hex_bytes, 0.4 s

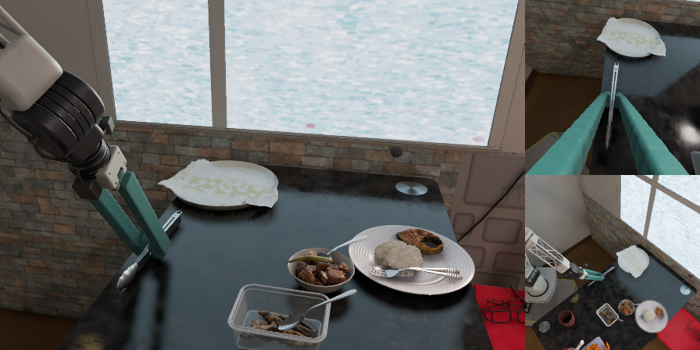R -231 542 850, 11 84 52, 98 0 -22, 12. Camera 1324, 0 41 91, 100 -1 0

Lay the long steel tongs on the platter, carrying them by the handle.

90A80D6DA800800800F75
